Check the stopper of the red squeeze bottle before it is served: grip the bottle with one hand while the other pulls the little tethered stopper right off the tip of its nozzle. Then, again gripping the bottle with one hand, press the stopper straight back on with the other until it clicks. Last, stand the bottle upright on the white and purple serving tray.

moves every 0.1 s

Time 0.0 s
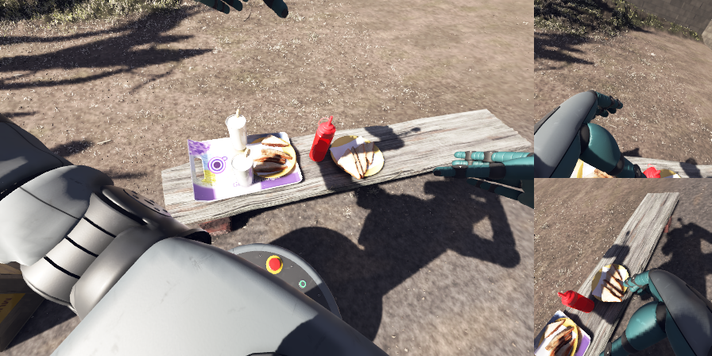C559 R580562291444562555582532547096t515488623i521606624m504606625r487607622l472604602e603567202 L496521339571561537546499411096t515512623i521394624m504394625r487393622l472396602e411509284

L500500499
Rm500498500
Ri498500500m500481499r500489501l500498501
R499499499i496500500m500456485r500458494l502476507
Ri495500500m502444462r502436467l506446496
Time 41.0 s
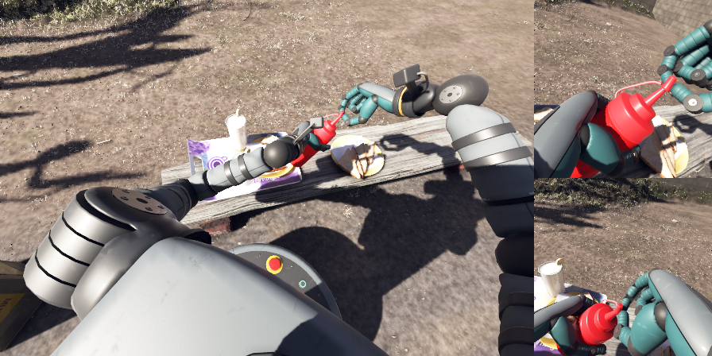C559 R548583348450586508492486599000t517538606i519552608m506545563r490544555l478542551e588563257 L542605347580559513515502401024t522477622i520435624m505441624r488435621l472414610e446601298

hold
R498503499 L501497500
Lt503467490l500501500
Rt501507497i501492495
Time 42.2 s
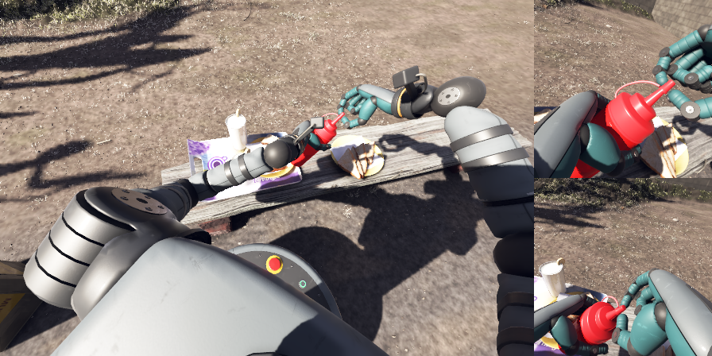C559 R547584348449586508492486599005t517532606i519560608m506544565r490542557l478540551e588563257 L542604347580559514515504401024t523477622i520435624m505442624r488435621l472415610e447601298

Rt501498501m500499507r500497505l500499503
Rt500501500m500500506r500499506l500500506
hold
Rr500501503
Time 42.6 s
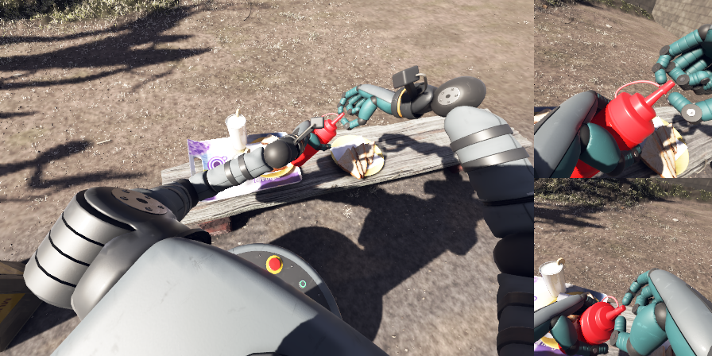C559 R547584348449586508492486599008t517530607i518563608m506543573r490540564l478539558e588563257 L542604347580559514515504401024t523477622i520435624m505442624r488435621l472415610e447601298

Rm500500501r500500502
Rm500500501r500500502l501500501
hold
hold
R500500499
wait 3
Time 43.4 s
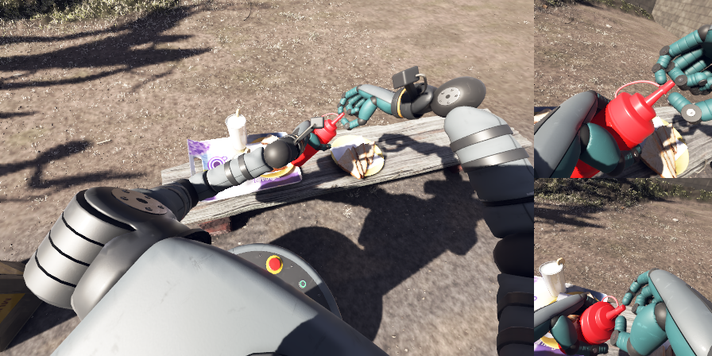C559 R547584348449586508492486599008t517530607i518563608m506543574r490540566l479539560e588563257 L542604347580559514515504401024t523477622i520435624m505442624r488435621l472415610e447601298

R500499499501500497500 L501500500500500498500
R500499499501500494500 L504500500501500495500t503467489r499503499l500501500e499501497
R499498499502500491500 L507501501502500491500
R498498498502500487500 L510502502503500488500
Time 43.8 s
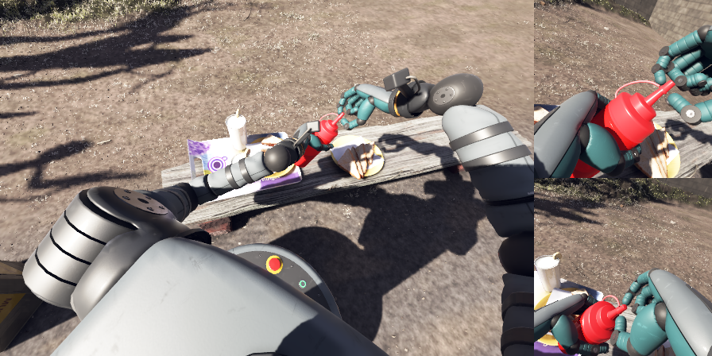C559 R547581341459591510491485598008t517530607i518563608m506543574r490540566l479539560e587559250 L544602341586550514514504401023t523477622i520435624m505442624r487435621l472416610e445600290

R499497498503500484500 L512502502503500485500
R499498498503500483500 L513501502503500484500
R498498498503500484500e498493504 L513500501503500484500
R497498498503500485500 L512499501502500484500
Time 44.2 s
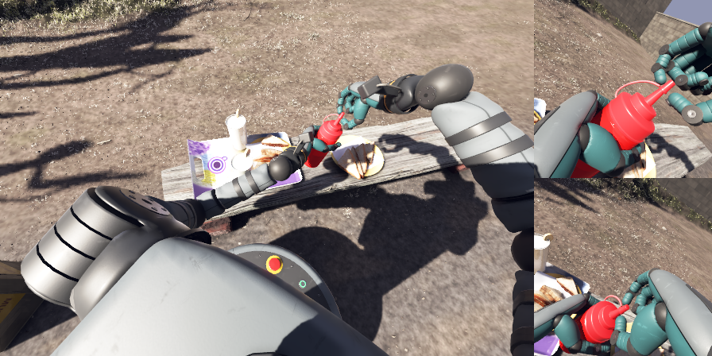C559 R548581341482597514487483598008t517530607i518563608m506543574r490540566l479539560e587555251 L550602342595527516515505401023t523477622i520435624m505442624r487435621l472416610e450605282

R498499499502500486500 L511499501502500486500
R498499499502500488500 L509499501502500489500
R498499499502500492500 L506499500502500493500
R499500499501500495500 L504498500501499496500
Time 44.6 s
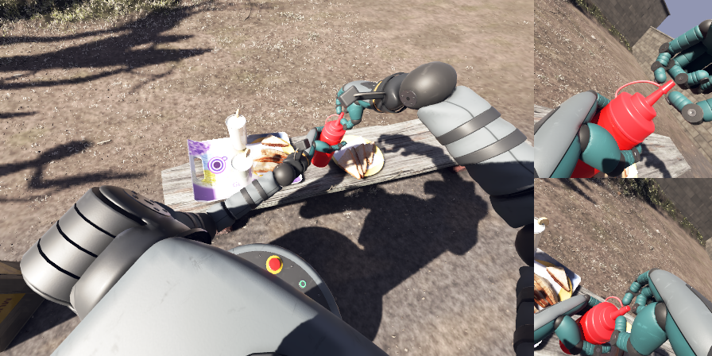C559 R548581341497598517485483597008t517530607i518563608m506543574r490540566l479539560e587552253 L554602342598512516516506401023t523477622i520435624m505442623r487435621l472416610e457609274

L502498500500499498500
R500499499
hold
hold
R501499500
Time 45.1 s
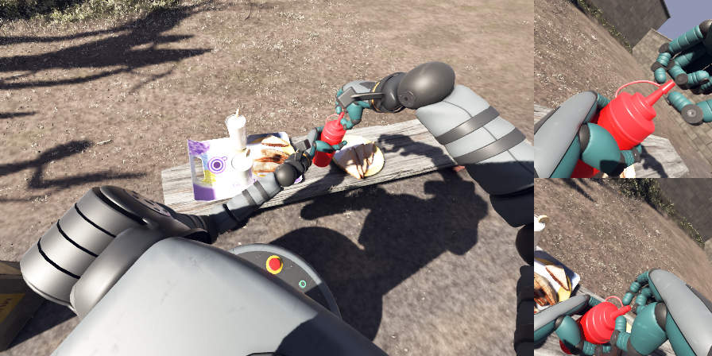C559 R548581341499599517485483597008t517530607i518563608m506543574r490540566l479539560e586552253 L554601343598511517516505401023t523477622i520435624m505442623r487435621l472416610e458610273

R501499501
hold
R500499500
hold
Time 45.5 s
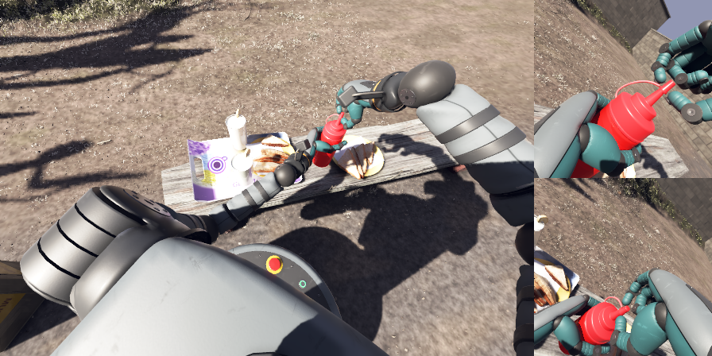C559 R548581341499599517485483597008t517530607i518563608m506543574r490540566l479539560e586552253 L554601343598511517516505401023t523477622i520435624m505442623r487435621l472416610e458610273

hold
Rt500503500i500497500
Rt500505500i500494500
hold
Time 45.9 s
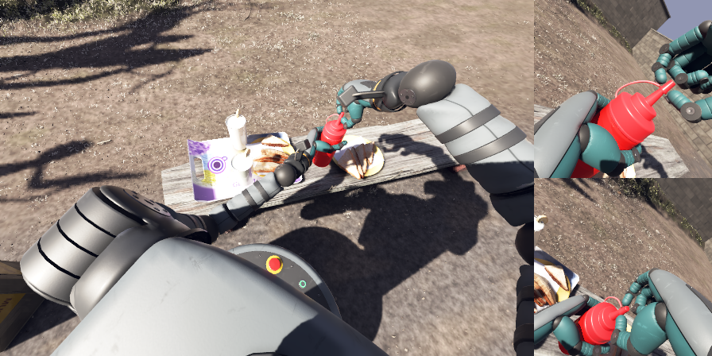C559 R548581341499599517485483597005t517533607i518561608m506543574r490540566l479539560e586552253 L554601343598511517516505401023t523477622i520435624m505442623r487435621l472416610e458610273

Ri500494500
Rt500502500i501494500
Rt500497499i500496499
Rt501501498i501496497r500500499
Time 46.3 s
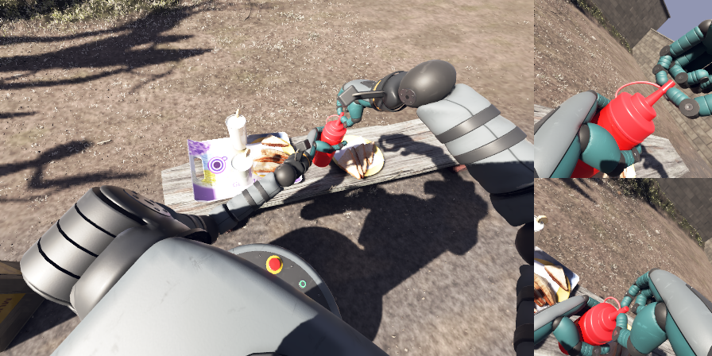C559 R548580341498598517485483597001t517534607i518556610m506543574r490540566l479539560e586552253 L554601342598511517516505401023t523477622i520435624m505442623r487435621l472416610e458610273

Rt501506496i501493495m500500497r500500497l500500497
Rt501509496i502491495
Rm500500497r500500497
Rm500500497r500500497l501500498
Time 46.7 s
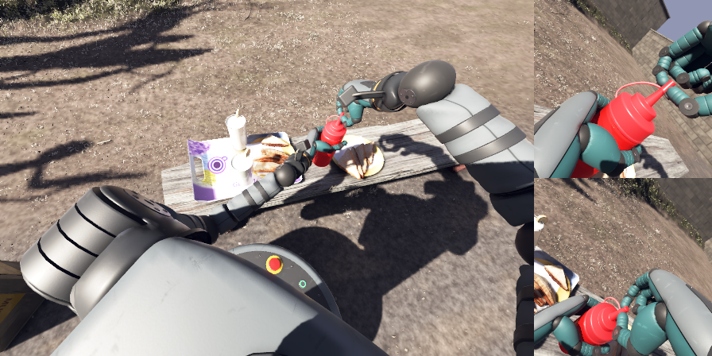C559 R548581341499599517485483597000t517535605i519555608m506543571r490540563l479539557e586552253 L554601342598511517516505402023t523477622i520435624m505442624r487435621l472416610e458610272

Rm500500497l501501498
Rt501507497m500500497r500500497l501501498
Ri501491495m500500497r500500497l500500498
hold
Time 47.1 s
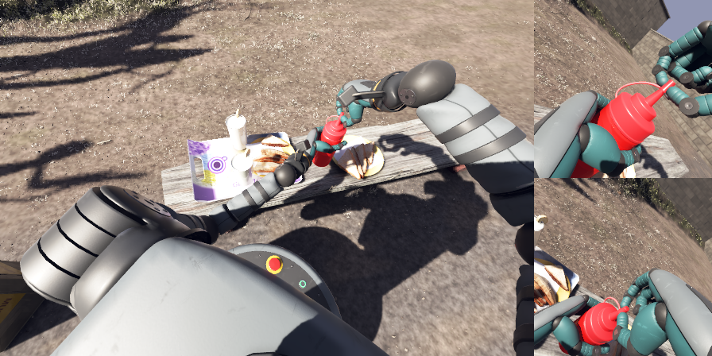C559 R548581341499599517485483597000t517536606i519555608m506543568r490540560l479540554e586552253 L554601342598511517516505402023t523477622i520435624m505442623r487435621l472416610e458610272

Rm500500497r500501497l500500498
hold
hold
R500498499m500501498r499501499l500501499
R500496499
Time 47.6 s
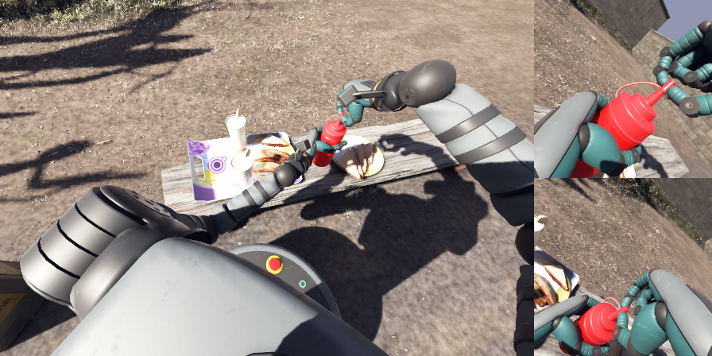C559 R548580341499599517485483597000t517536606i519555608m506544564r490541557l479541552e586552253 L554601342598511517516505402023t523477622i520435624m505442624r487435621l472416610e458610272

R500495499
R500495500t501508497m500501499r500501499l500501499
R500495500
R499495500 L500500499
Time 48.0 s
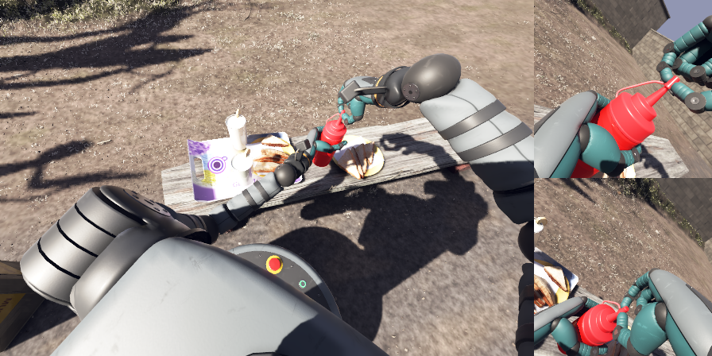C559 R548579341499599517485483597000t517536606i519555608m506545563r490542556l478542551e586551253 L554601343598511517516505401023t523477622i520435624m505442623r487435621l472416610e458610273

R499496501
R499497502
R498497504
R496497505 Lt501467490m500505498l500501500
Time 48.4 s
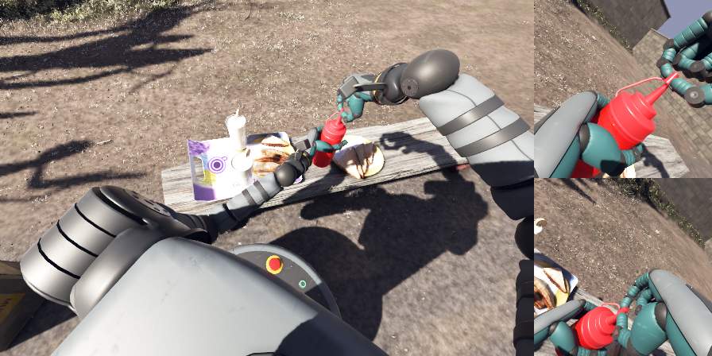C559 R547578343499599517485483597000t517535607i519554608m506545563r490542556l478542551e585550255 L554601343598511517516505401023t525477622i520435624m505442623r487436620l472416610e458610273

R496497506
R496498507
hold
Lt497468490l500501500
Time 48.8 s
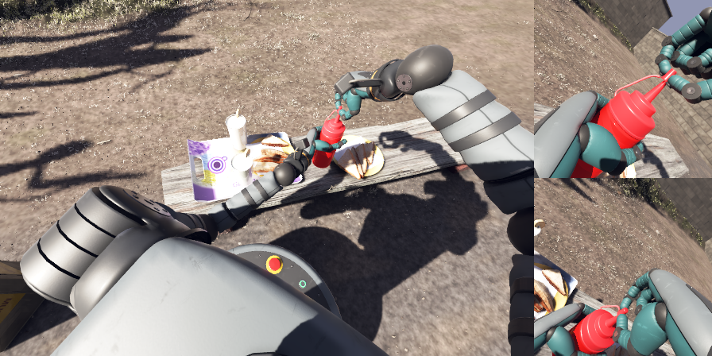C559 R546578345499599517485483597001t516534607i519554608m506545563r490542556l478542551e583550256 L554601343598511517516503401023t527476622i519434624m505442623r487436620l472417610e458609273

hold
hold
R500498499
R500498498 Lt495468490r501502500l501501500
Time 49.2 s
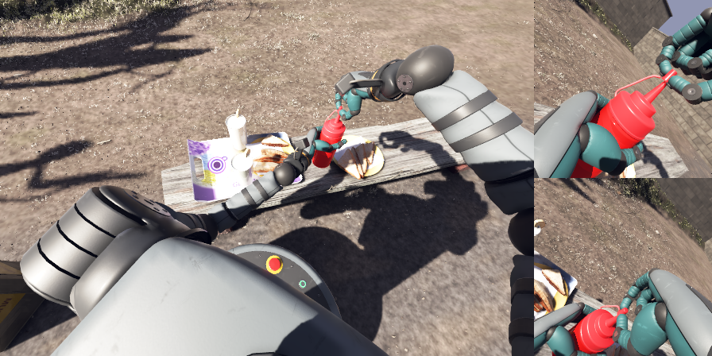C559 R547578344499599517485483597001t516534607i519554608m506545563r490542556l478542551e583550256 L554601343598511516516503401023t526476622i519434624m505442623r487436620l472418610e458609273

R500498497
R501498496
hold
Lr500504499
hold
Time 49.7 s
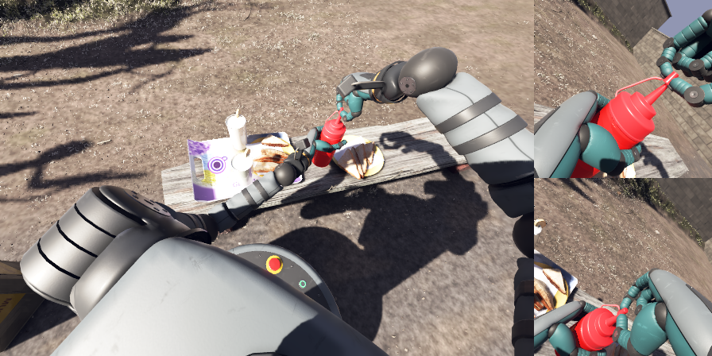C559 R547578343499599517485483597001t517534607i519554608m506545563r490542556l478542551e584550255 L554601343598511517516504401023t523476622i520434624m505442624r487436621l473419610e458609273

Rt502510494i501493496r500501500
hold
R499498499
R499498497
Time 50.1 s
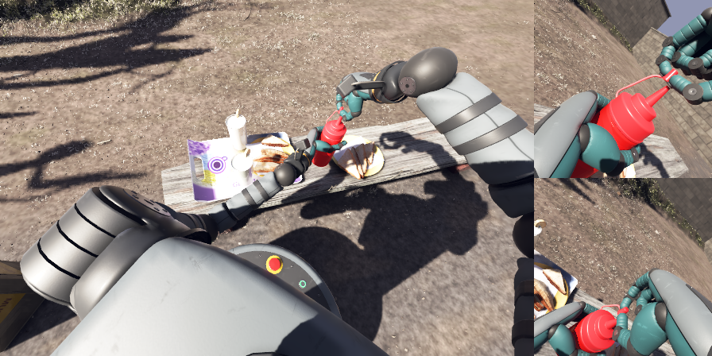C559 R547578343498598517484483597000t517535606i519554609m506545563r490543556l478542551e584550255 L554601342598511516516505401023t521477622i520434624m505441624r487435621l473419610e458609273

R498499496 L500500499501500500500
R497500497
R495500499
R494499500
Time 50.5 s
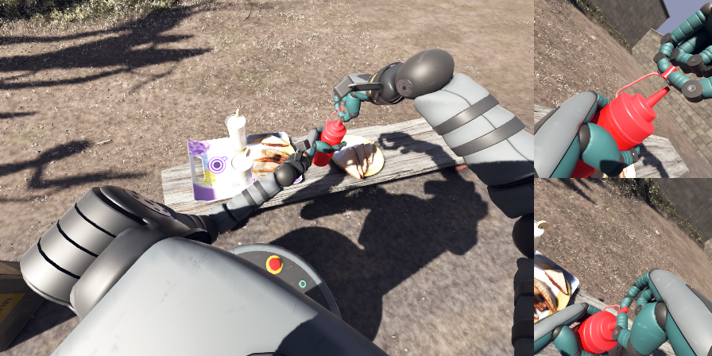C559 R545578343498599517485483597000t517535606i519554609m506545563r490543556l478542551e584550255 L554601342598511516516505401023t520477622i520435624m505441624r487435621l473419610e458610273

R494498501 Lt503468489m500506497l499500500
R495498502
R496499502
R498499502
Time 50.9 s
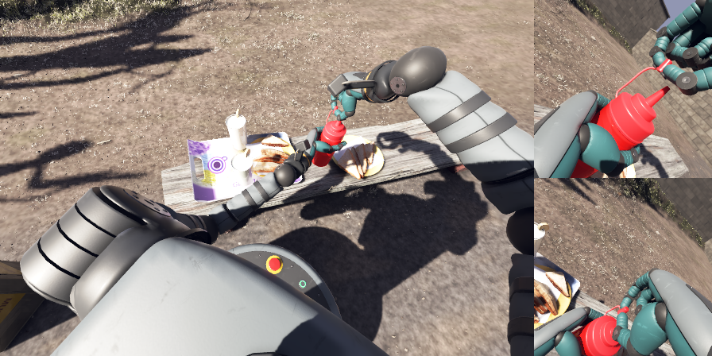C559 R543578344499599517485483597000t517535606i519554609m506545563r490543556l478542551e583550257 L554601342598511517516505401023t521477622i520435624m504442623r487435621l472419610e458610273

Rt501509497i502491495
Lr500505498l501501500
R499499499
hold
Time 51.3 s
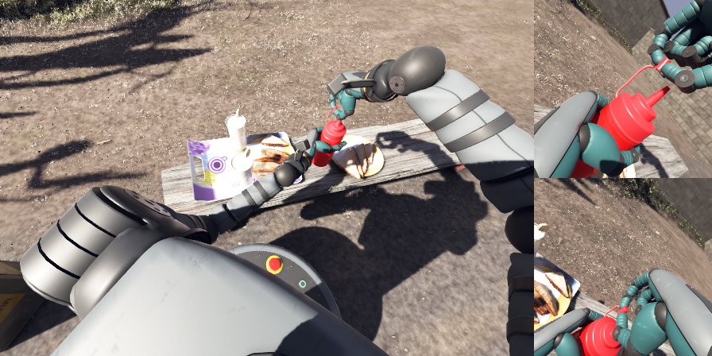C559 R543577344499599517485483597000t517535607i520554609m506545563r490543556l478542551e583549257 L554601342598511517516505401023t521477622i520435624m504442623r487436621l472420610e458610273

R500499499
R502499497
R504500495 Lt503468490m500505498
R505501493
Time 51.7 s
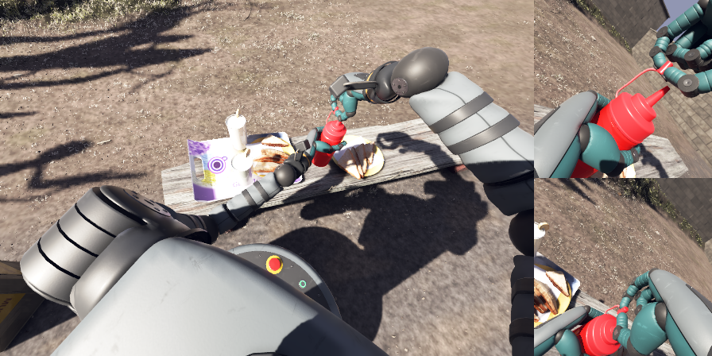C559 R544578343499599517484483597000t517535607i520554609m506545563r490543556l478542551e583550256 L554601342598511517516505401023t522477622i520435624m504442623r487436621l472420610e458610273

R506501493
R506500495
R506499497
R506499498
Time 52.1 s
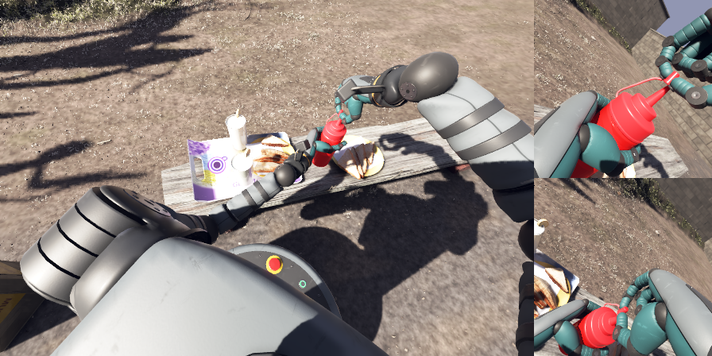C559 R547578341499599517485483597000t517535607i520554609m506545563r490543556l478542551e586550254 L554601342598511517516505401023t522477622i520435624m504442623r487436621l472420610e458610273

R505499499
R503499500
R502499500
Lt504468489r500504499
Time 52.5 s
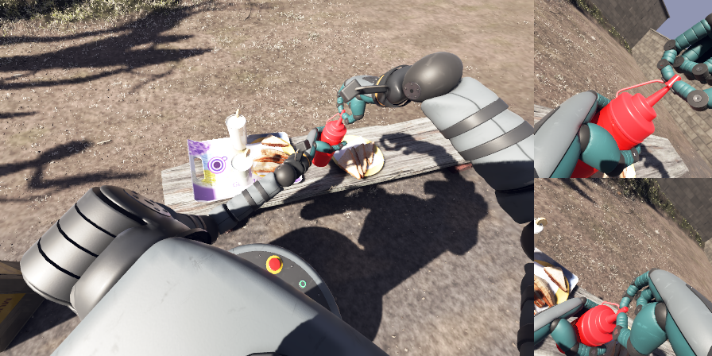C559 R548578341499599517484483597000t517536607i520554609m506545563r490543556l478542551e586550253 L554601342598511517516505401023t522477622i520435624m504442623r487436621l472420610e458610273

R501499499
hold
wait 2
R501498499
R502498499
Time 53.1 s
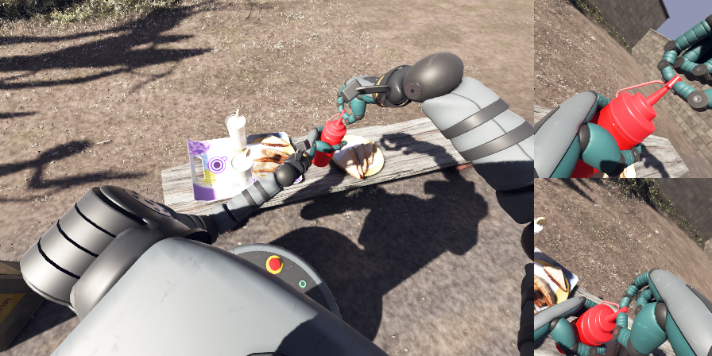C559 R548578341499599517484483597000t517536607i520554609m506545563r490543556l478542551e586550253 L554601342598511517516506401023t523477622i520435624m504442623r486436621l472420610e458610273

hold
hold
R501499499
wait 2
R500499500
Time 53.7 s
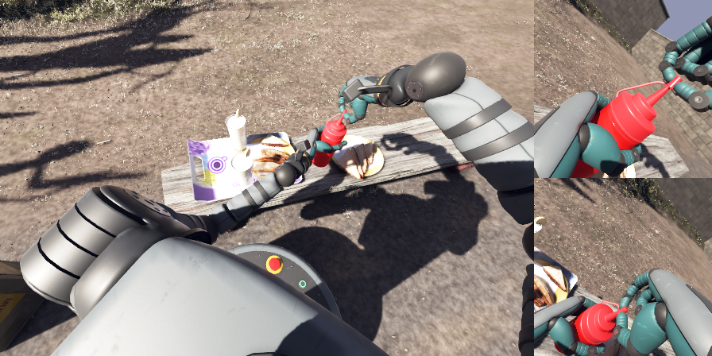C559 R549578341499599517485483597000t517536607i520554609m506545563r490543556l478542551e587550253 L554601342598511517516506401023t523477622i520435624m504442623r486436621l472420610e458610273

hold
R500500500
R500501499
R500502499 Lt501468489r501504499
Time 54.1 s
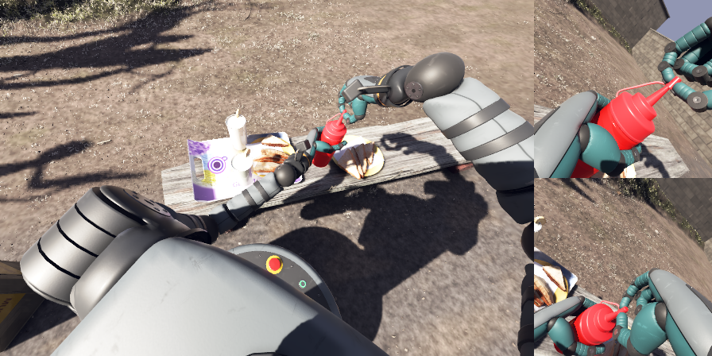C559 R549579342499599517485483597000t517536607i520554609m506545563r490543556l478542551e586550253 L554601342598511517516505401023t523477622i520435624m504442623r486437621l472420610e458610273

R500502499
R500503499
R500503499
hold
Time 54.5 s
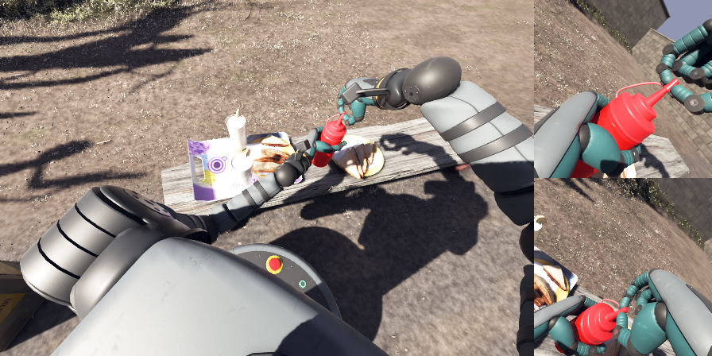C559 R549580342499598517485483597000t517536607i520554609m506545563r490543556l478542551e586551253 L554602342598511517516505401023t522477622i520435624m504442623r487436621l472420610e458610273

hold
hold
R500502499t501508496i501492495m500500501
R500503499t500504498i500498497m500499505r500498504l500500502
Rt500499499i499504498m500498510r500497508l501497505
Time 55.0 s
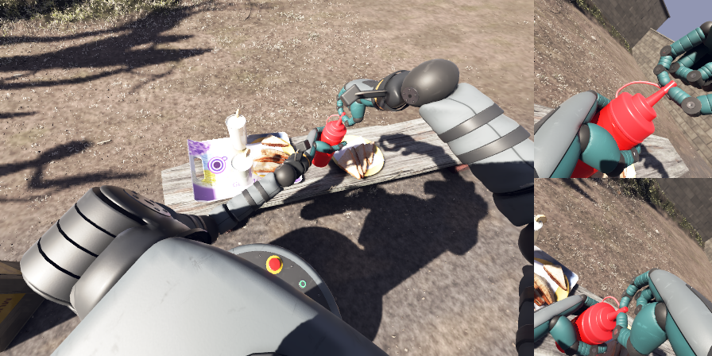C559 R549581342498599517485483597000t518536607i520555609m506545564r490543557l478542551e586552253 L554602342598511517516505401023t522477622i520435624m504442623r487436621l472420610e458610273

Rt500497500i499507499m500500508r500498506l501497507
R500497500497500501500t500496500i499507500m500500506
R500494500493500502500i498506501m500500503r500500502l500500504
R500491500492499502500t500499500i498503500r500500502l500500502
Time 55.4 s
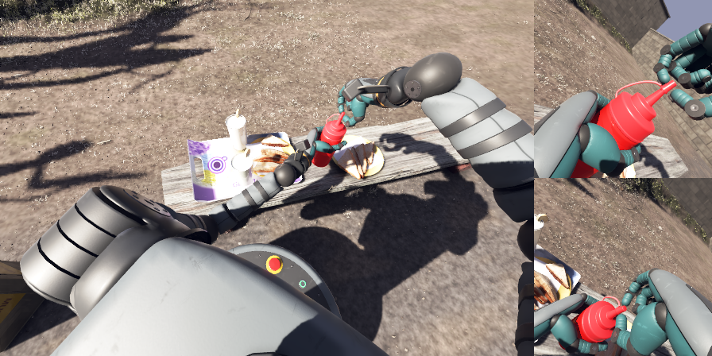C559 R549580341497599512485488598006t517532606i519562608m506544573r490540563l479539558e585550254 L554601343598511516516505401023t523477622i520435624m504442623r487436621l472420610e458610273

R500489500492499502500i499500500r500500502
R500490500492500503500r500500502
R500492500492500503500
Ri500499500
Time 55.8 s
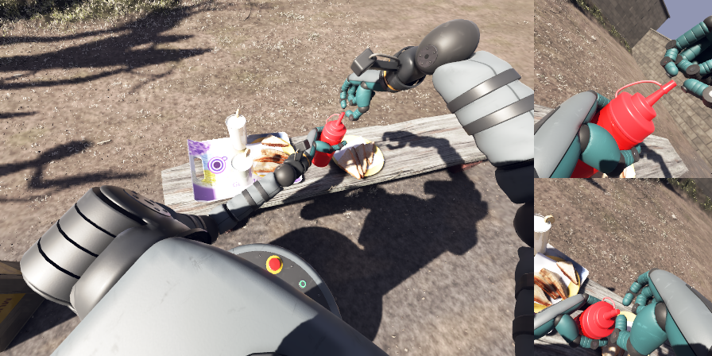C559 R549576341493600501485498599006t517532606i518563608m506544574r490540565l479539559e581545258 L554601342598510516516505401023t523477622i520435624m504442623r487436621l472420610e458610273

hold
Lt503468490m500504499r500505498
R500499499500500500500
hold
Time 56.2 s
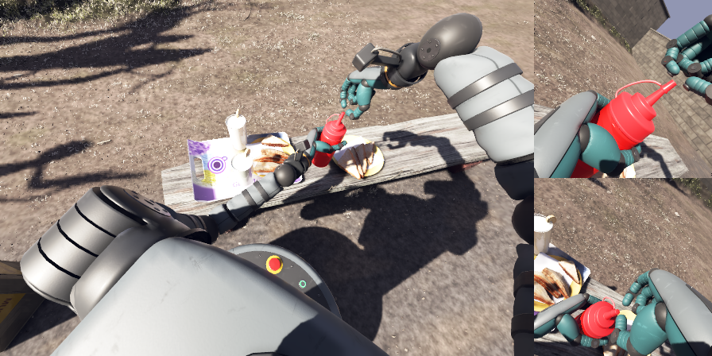C559 R549576341493600498484501599006t518532606i518562608m506543574r490540566l479539559e581545258 L554601342598510516516505401023t523477622i520435624m504442624r487437621l472420610e458610273

Rt500502500i500497500
R499500499t500504500i501495500
R498500498t500504500
Rt500503500i501495500
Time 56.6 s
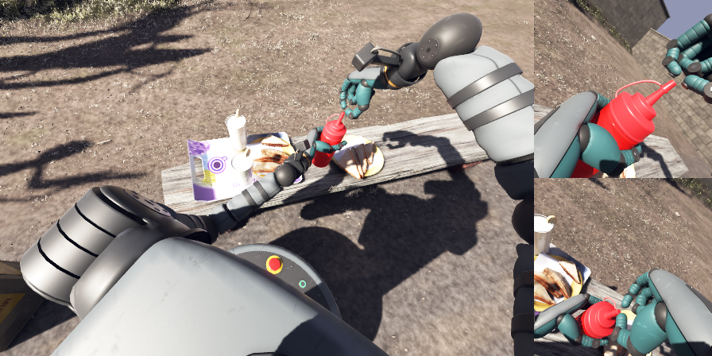C559 R549576341493600498484501599002t518535607i518559608m506543574r490540566l479539559e581545258 L554601342598510516516505401023t523477622i520435624m504442624r487437621l472420610e458610273

Rt500502500i500495500
Ri500495500
R499501500t500502500i500495500
R499503500t500502500
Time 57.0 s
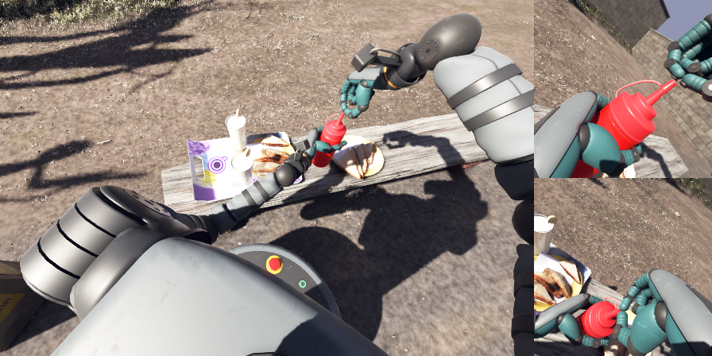C559 R549576341493600498484501599000t518537607i519553608m507543574r490540566l479539559e581545258 L554601342598510516516505401023t523477622i520435624m504442624r487437621l472420610e458610273

R500505499t500504500
R500505499t500505500
R500506499t500502499
R499507498t501502498i501497498m500500499r500500499l500500499
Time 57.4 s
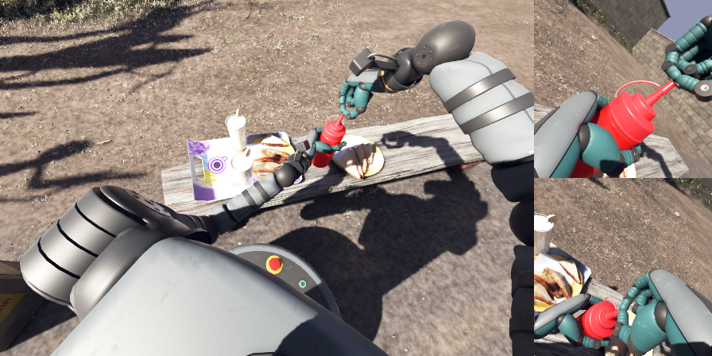C559 R548578341493600499484500599000t517540607i519552608m507543574r490540566l479539559e581546258 L554602342598511517516505401023t523477622i520435624m504442624r487437621l472420610e458610272

R500508498t501502498i501496498m500500497r500500497l501500497
R500509499
R500510498m500500497r500500497
R500511498m500500497r500500497l500500498
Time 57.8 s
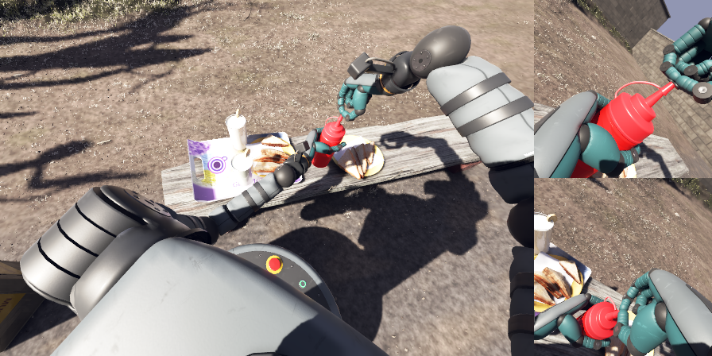C559 R548579341492600499484500599000t518539605i520550606m507544571r490540563l479539557e581547258 L554602342598510517516505401023t521477622i520435624m504442624r486436621l472420610e458610272

R500512498m500500497
R500513498m500500497r500501498l500501498
R500513498t500503500r500501498 Lt499468490m501506497r502504499
R501513497 L501493499
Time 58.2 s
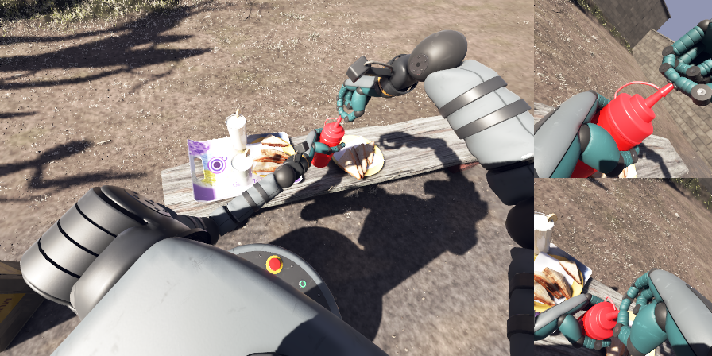C559 R548580341492600499484499599000t518539605i520550606m507544567r490541560l479540555e581548258 L554603343598510517516505401023t519477622i519435624m504442624r486436621l472420610e459610271

hold
R501510498
hold
hold
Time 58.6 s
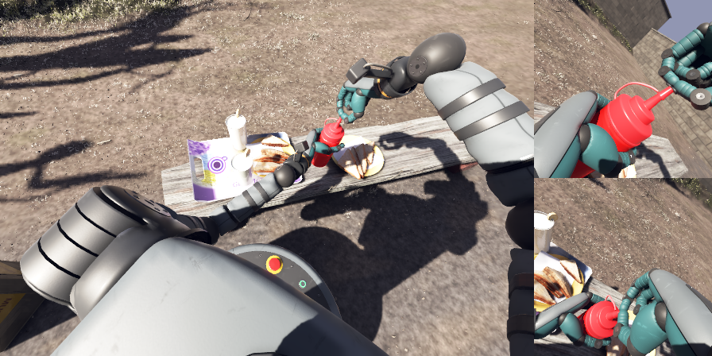C559 R548580341492600499484499599000t518539605i520550606m507544567r490541560l479540554e582548258 L554603343598510517516504401023t516477622i519435624m504442624r488435621l472419609e459610272

R500506498
R500503498
R501500498m500501499r499501499l500501499
R501499498
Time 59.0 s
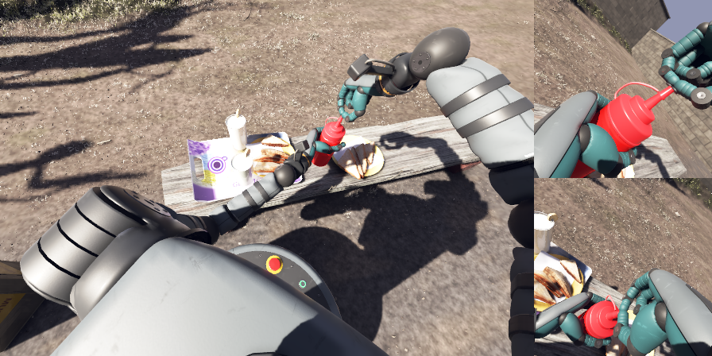C559 R548579341493600499484500599000t518539605i520550606m507544566r490541559l479541554e581547258 L554601343598509516516505401023t516477622i519435624m505442624r488435621l472419609e458610272

R500495498
R500488498
R500476497
R502465495 L498502500
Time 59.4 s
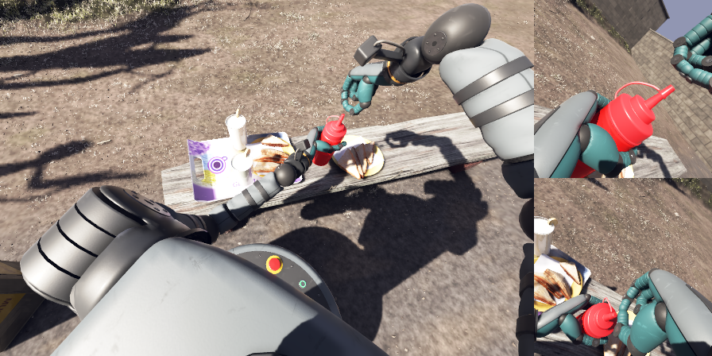C559 R549571340493600498484501599000t517539606i520550608m507545566r490542559l478541553e581544258 L554601342598510516516505401023t517477622i520435624m505442624r488435621l473419609e458610273

R510467487500503504500 L494497501500499501500
R518476480500507510500 L487491503500497501500t501468490
R525486474500509513500e526511475 L477481507500495501500e482496509
R529493470500510515500 L468473510500494500500e475494512
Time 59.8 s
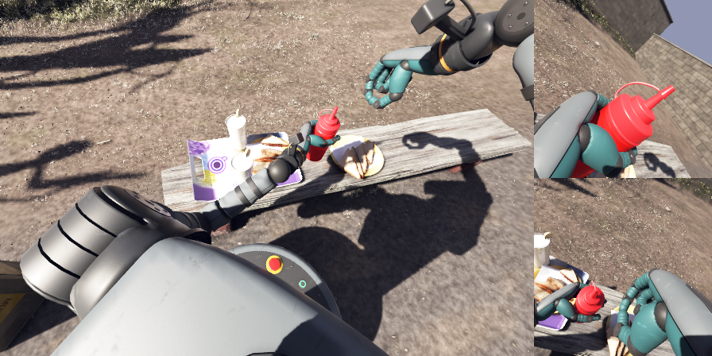C559 R557562331478598500495499600000t517539606i520550608m507545566r490542559l478541553e589542251 L547595345597511522521506402023t516477622i520435624m505442624r488435621l473419609e454609274

R530495469501510515500 L463469512500493500500e474492512
R530495468501510515500t500502499i500498499m500499501r500500501l500500501 L461469512500493500500e474491510
R530495468500510515500 L458472512500492499500e473490507
R529496469500510515500l501499501 L455476512499491499500
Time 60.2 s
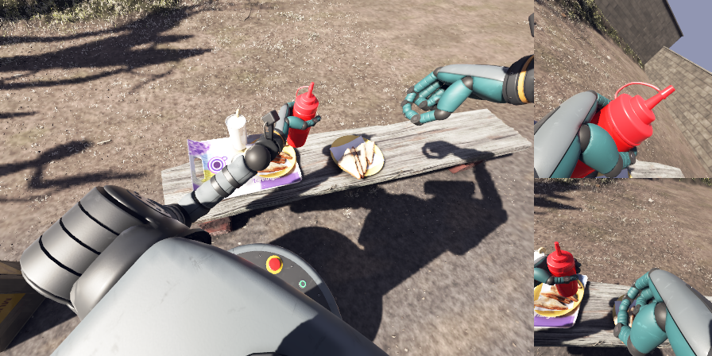C559 R569560317456590507511498599000t517539606i519550608m507544567r490542560l478541554e600549235 L529582351594510533532505406023t516477622i520435624m505442624r488435621l473419609e441605278

R526497472500510514500i500499499m500500501r500500501 L453482510500490500500
R523497476500508512500 L451487509500489500500
R516497483500505508500 L449493509500489499500e475494485
R509498490500503504500 L449497508500489499500e476493482
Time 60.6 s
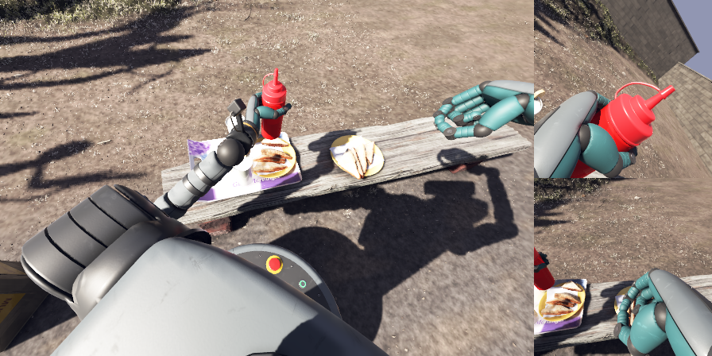C559 R577559309444582512522500598000t517539606i519551608m507544568r490541560l479540555e604552221 L507578356588509547547504412023t516477622i520435624m505442624r488435621l473419609e430602274

R504500495 L448499506500489499500e478494479
L448500505500488500500e481494477
R499500500500500500500 L448500504499488500500e484494476
L448500503499488499500e487494475
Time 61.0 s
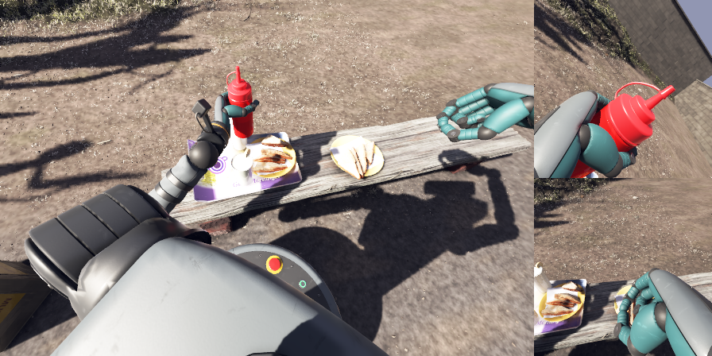C559 R578559308444582513523501597000t517539606i519551608m507544568r490541560l479540555e605552220 L484577358578509561561503421023t516477622i520435624m505442624r488435621l473419609e421599264

L448501501500488499500e489495475
L448502500500487499500e493497474
R500499499 L451510499500486499500e503503473
L456520499500486500500e513509472
